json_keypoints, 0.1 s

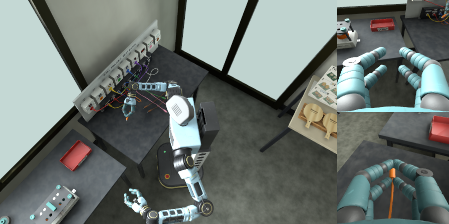R 415 -222 164, 29 79 -54, 94 -35 0, 0, tips 19 -4 130, 19 5 131, -19 7 131, -19 -9 131. L 403 357 254, 58 -70 -42, -77 -64 0, 21, tips 19 19 131, 19 -19 131, -19 -19 131, -19 19 131. Base. Camera 232 569 1731, -7 -45 -89, -99 10 3
{"right": {"points": [380.0, -316.8, 228.1, 406.0, -218.3, 163.8, 424.7, -225.3, 163.8], "thumb": [18.6, -4.1, 130.0], "index": [18.6, 5.4, 130.8], "middle": [-18.6, 6.7, 130.7], "ring": [-18.6, -9.3, 130.8]}, "left": {"points": [333.2, 440.5, 304.7, 387.3, 343.8, 254.2, 419.0, 370.3, 254.3], "thumb": [18.6, 18.7, 131.3], "index": [18.6, -18.9, 131.1], "middle": [-18.6, -19.1, 131.0], "ring": [-18.6, 18.8, 131.0]}, "base": [0.0, 0.0, 0.000]}

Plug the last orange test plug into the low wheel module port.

{"right": {"points": [379.4, -307.2, 247.0, 420.8, -222.7, 172.0, 437.7, -233.3, 172.0], "thumb": [18.6, 16.6, 117.3], "index": [18.6, -26.9, 108.2], "middle": [-18.6, -24.7, 109.1], "ring": [-18.6, 23.3, 109.2]}, "left": {"points": [333.4, 440.7, 304.5, 387.3, 343.8, 254.0, 419.4, 370.6, 254.1], "thumb": [18.6, 18.9, 131.3], "index": [18.6, -19.2, 131.2], "middle": [-18.6, -19.4, 131.1], "ring": [-18.6, 19.2, 131.1]}}
